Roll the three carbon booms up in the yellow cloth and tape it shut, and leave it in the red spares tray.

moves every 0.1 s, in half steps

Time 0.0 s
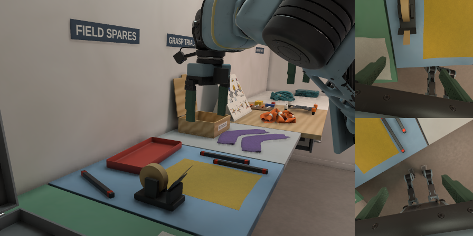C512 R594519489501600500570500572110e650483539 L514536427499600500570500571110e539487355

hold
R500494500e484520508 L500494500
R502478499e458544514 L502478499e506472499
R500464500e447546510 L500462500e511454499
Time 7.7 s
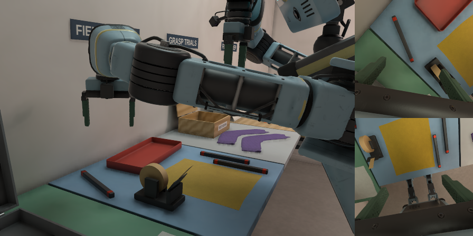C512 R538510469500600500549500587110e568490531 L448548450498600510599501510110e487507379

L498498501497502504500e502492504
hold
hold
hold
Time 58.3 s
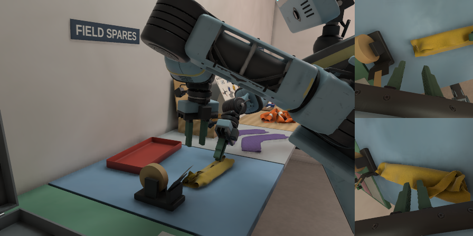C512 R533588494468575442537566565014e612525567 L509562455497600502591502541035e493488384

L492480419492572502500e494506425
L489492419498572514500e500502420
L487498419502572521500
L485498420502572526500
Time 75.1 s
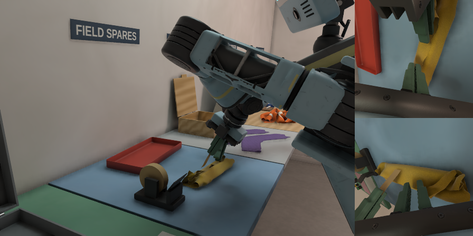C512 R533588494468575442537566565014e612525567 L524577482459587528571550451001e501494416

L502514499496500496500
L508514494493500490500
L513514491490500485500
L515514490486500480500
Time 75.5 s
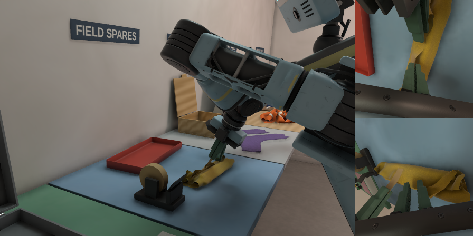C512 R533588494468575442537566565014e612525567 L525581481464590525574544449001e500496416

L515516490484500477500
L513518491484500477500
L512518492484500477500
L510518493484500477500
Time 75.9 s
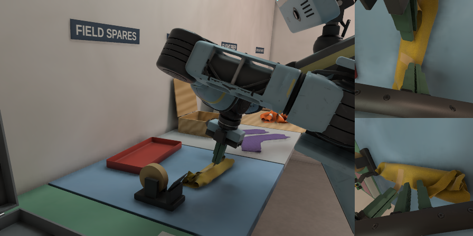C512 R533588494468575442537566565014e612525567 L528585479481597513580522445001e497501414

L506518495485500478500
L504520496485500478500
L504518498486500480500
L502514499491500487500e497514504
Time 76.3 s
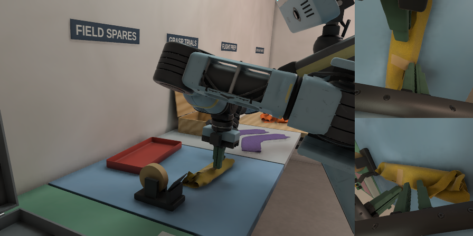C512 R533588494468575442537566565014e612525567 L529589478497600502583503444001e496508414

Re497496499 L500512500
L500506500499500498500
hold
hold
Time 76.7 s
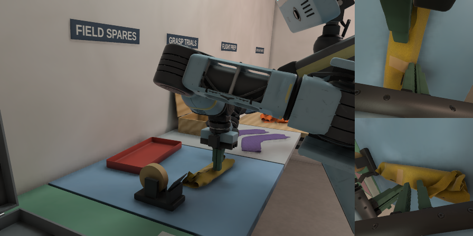C512 R533588494468575442537566565014e612524567 L529590478500600500583500444001e496508414

hold
hold
L503502496
L506504495500500500523
L515504490
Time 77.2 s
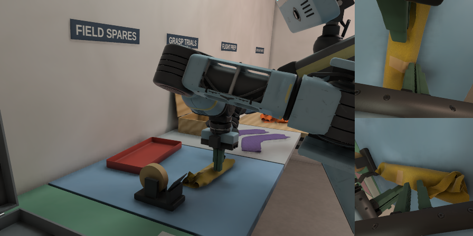C512 R533588494468575442537566565014e612524567 L530590477500600500583500444001e496508414

L522502485498502501540
L522500485500500500528
L516500488500500500500
L510500493
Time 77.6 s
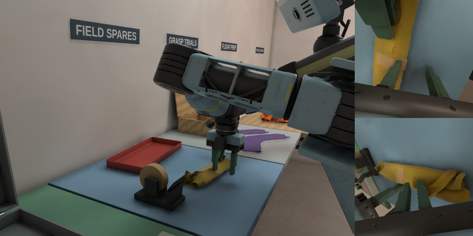C512 R533588494468575442537566565014e612524567 L534591475500600500583500444050e496508414

hold
hold
hold
L504500496
L510502493
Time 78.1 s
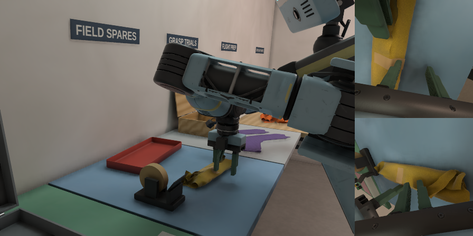C512 R533588494468575442537566565014e612524567 L535591474500600500582500443050e496508415

L508508494
L505514497
L502514499
L500510500
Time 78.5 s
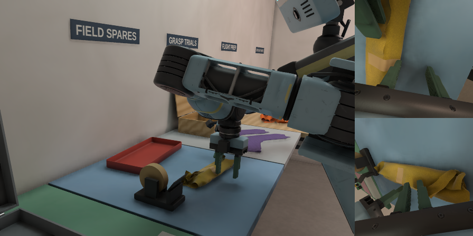C512 R533588494468575442537566565014e612524567 L536593473500600500582500443050e496509415

L500506500
L500500500
L498486501
L495468503
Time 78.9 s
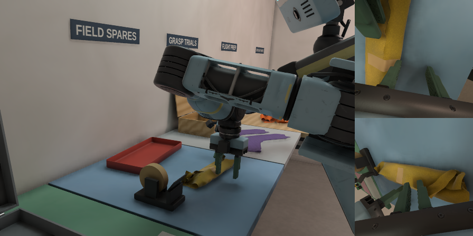C512 R533588494468575442537566565014e612524567 L536592473500600500582500443050e496508415

L487462509
L477470516
L469488522
L467504523e502502504
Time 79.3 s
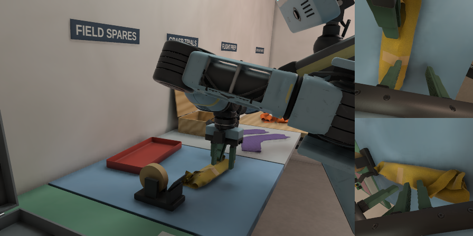C512 R533588494468575442537566565014e612524567 L533586475500600500582500443050e496506413

L478516515
L490520507
L499520503
L501516502
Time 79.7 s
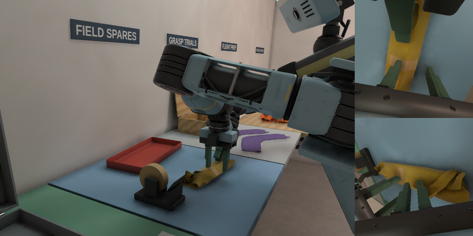C512 R533588494468575442537566565014e612524567 L529590478500600500582500443050e496508415

L500510500
hold
hold
hold
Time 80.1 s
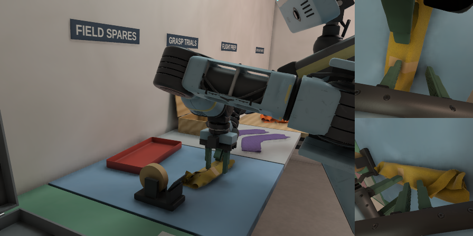C512 R533588494468575442537566565014e612524567 L529591478500600500582500443050e496509415

R503488510502520490500 L497474499
R507476519504540480500 L493452495500500500535
R507476519506552475500 L480454483
R506486517506558471500e492456497 L467470469
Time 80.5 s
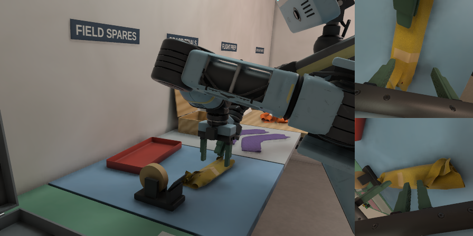C512 R534584497464582455564557552014e613518567 L526583476500600500582500443081e495505411

R504490518506562471500e480456492 L458486465
R509492518507562470540 L452498461
R514494520506562468540 L453504459e482496446
R514492520506562468540 L453500459
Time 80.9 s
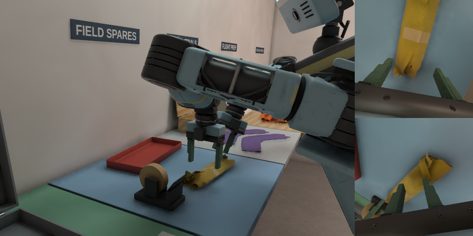C512 R536583502468592476592536518044e609511566 L516582467500600500582500443085e491504400

R516498519506562468540 L453502459
R518500518507564470534e469470486 L452502461
R520502517507564470500 L470504475
R520502517506562468500 L489502492
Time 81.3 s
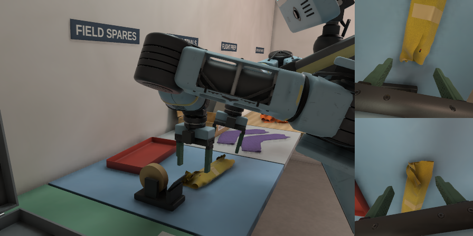C512 R540583505484598493596514474085e602505562 L509583460500600500582500443085e489504390

R522506518506562468500
R521504516506558471500e472486485
R513502509504538480500
hold
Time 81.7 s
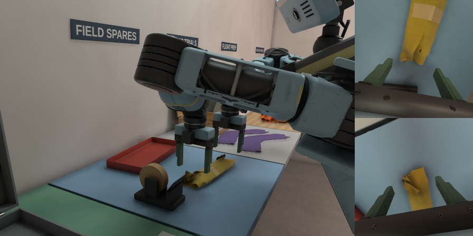C512 R544583508500600499583500444085e597503559 L508583460500600500582500443085e488504390

hold
hold
R504532503 L499532503
R509562505 L497560504
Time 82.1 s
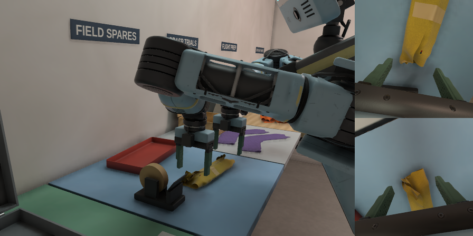C512 R545588508500600500583499444085e596504560 L508587461500600500582500443085e488506391

R507566505 L499562503
R502548504501500502500 L501546502
R500534500 L503534501e500514509
R502524499 L500524500
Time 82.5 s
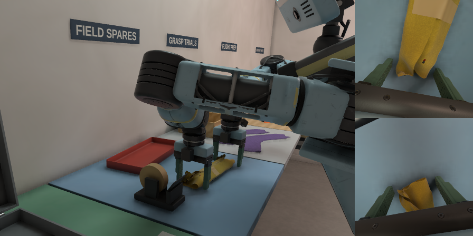C512 R545598509500600500583500444085e595511560 L508596461500600500582500443085e488512393

R502514499 L500514500
hold
hold
R500502500500500500460 L500502500499500498460
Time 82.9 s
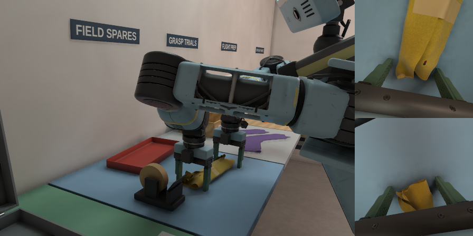C512 R545598509500600500583500444084e594512560 L508597461500600500582500443085e488512394

R500502500500500500460 L500502500499500498460
R496502502501500502460 L502502499499500498460
R498502501501500502460 L503502496500500500460
R498502501501500502490 L503502496500500500490
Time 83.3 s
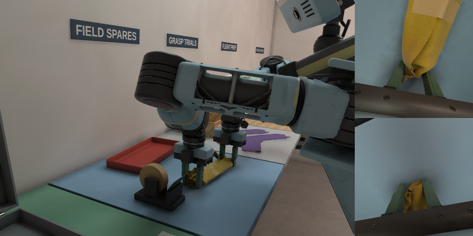C512 R546598509500600500583500444027e594512560 L508598461499600500582501443030e488512394

R496502502501500502490 L502502499499500498490
R496502502500500500490 L496502504500500500490
R496502502500500500490 L496502502500500500490
R496502502501500502493 L500502500500500500490
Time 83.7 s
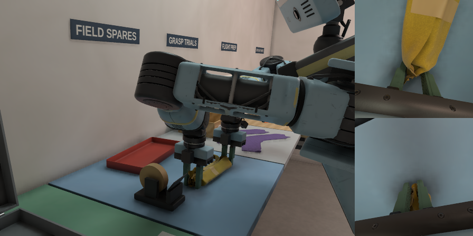C512 R545598509500600500583500444015e594512560 L508597461500600500582500443029e488512394

R498502501501500502492 L498502501500500500490
R498502501500500500492 L500502500499500498490
R496502502500500500495 L498502501500500500490
L498502501500500500490
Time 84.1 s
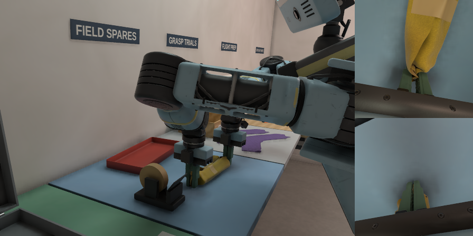C512 R545598509500600500583500444002e594512560 L508598461500600500582500443009e488513394

L502502499500500500495
L500502500500500500495
hold
hold
hold
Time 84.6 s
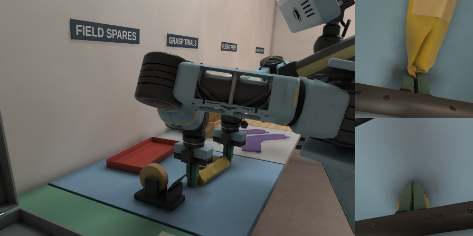C512 R545598509500600500583500444002e594512560 L508598461500600500582500443004e488513394

L500502500499500498490
hold
R498500501 L500500500500500500500
R498490501e499486498 L500490500
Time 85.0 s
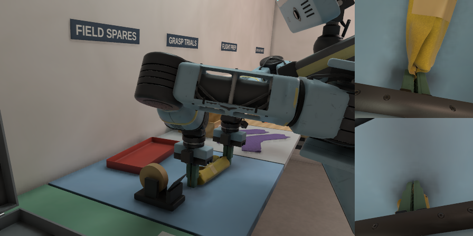C512 R545598509500600500583500443002e594512560 L508597461500600500582500443003e488513394

R498478501 L500478500
R500464500 L500464500
R502452499 L498452501e502468490
R502436499 L498434501
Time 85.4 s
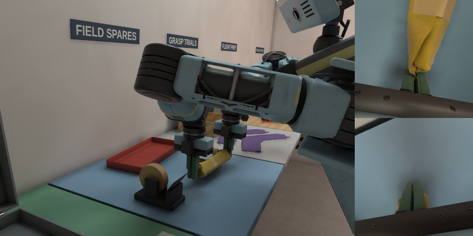C512 R545590509500600500583500444002e596507560 L508589461500600500582500443003e488509392

R500426500 L498426501
R500450500 L500452500
L500482500
hold
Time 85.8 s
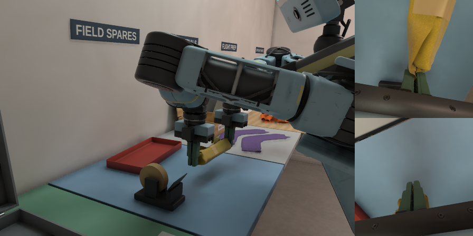C512 R545581509500600500583500444002e598502560 L508580461500600500582500443003e489503390

hold
hold
R462498523 L469498522
R425496548501498502500 L434496543501496502500e503508525
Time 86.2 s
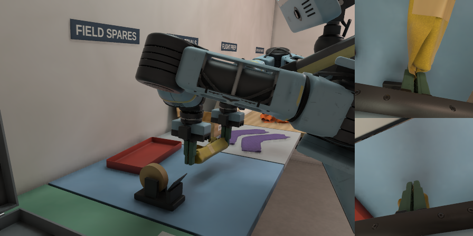C512 R542581511500600500583500444002e597502560 L506580463500600500582500443003e489504391

R407496559501494502500e469506486 L417498554502492504500e505506529
R407496559503492505500e465506484 L417498552503492505500e506510535
R408494558504490507500e463508483 L418496551505490506500e510512538
R408496558504490507500e459514480 L418496551505488506500e510516542
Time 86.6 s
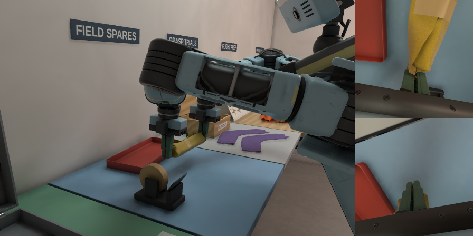C512 R520580525497600501586503449002e590504556 L486579475497600502586504450003e490506398

R408496558503490505500e455516476 L419496553504490507500e512516547
R408496561504488504500e475510486 L419498553504490507500e517518552
R408496558505488506500 L418498551504488507500e520520559
R408496557505490506500 L420500551504490507500
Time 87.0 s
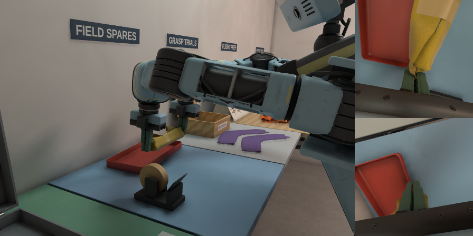C512 R499579537493600503590508456002e580508550 L468578486493600503590508457003e493510410

R418506551504492504500 L432516543503492505500
R425506548503494505500 L443524537
R440522541 L458536527502496504500
R458548527 L477546516
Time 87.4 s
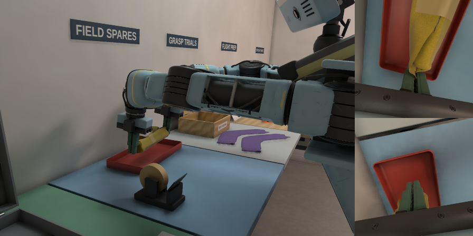C512 R486581546491600504591510459002e568516539 L458582492491600504591510460003e500519423

R477560516 L490550507
R490554507 L496542502
R497542504 L500534500
R500536500 L502532499
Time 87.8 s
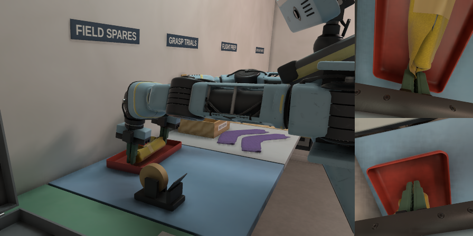C512 R483594548490599504591511459002e563524534 L456593493490599504591511461003e502526426

R500528500 L500524500
R500514500 L500512500
hold
hold
